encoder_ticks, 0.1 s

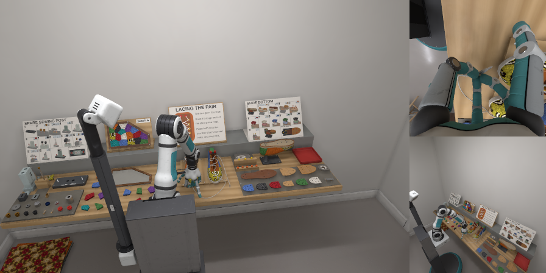R joints 22 16 132 9 34 19, 421 -122 68, 2 8 -100, 67 -74 -5, 1, tips 0 -10 133, 92 -30 144, 7 8 133, -4 3 133, -98 -32 141. Torso joints 693. Base. Camera -838 -131 1203, 85 -6 -53, -10 -99 -5
2297,2227,3547,2146,2430,2266,1,0,-10,133,92,-30,144,7,8,133,-4,3,133,-98,-32,141,693,0,0,2048

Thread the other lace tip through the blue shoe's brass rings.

2344,2232,3490,2185,2491,2438,0,0,-6,130,90,-30,145,4,5,130,-1,1,131,-101,-32,139,693,0,0,2048
